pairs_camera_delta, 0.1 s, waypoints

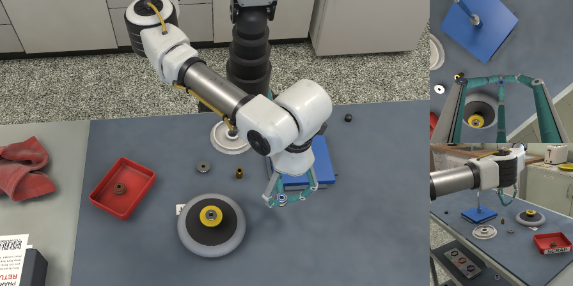R 145 115 968, 2 59 81, 23 78 -57, 17, tips 0 -14 199, 12 7 199, -14 8 199. Camera 928, -2 -59 -81

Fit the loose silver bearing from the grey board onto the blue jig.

position x=+29 y=-104 z=-24 rotation rx=+0.0 ry=+2.7 rz=+3.6 grip=-14 thumb thumb_x=+0 thumb_y=+13 thumb_z=-4 index index_x=-18 index_y=-11 index_z=-8 middle middle_x=+19 middle_y=-11 middle_z=-8
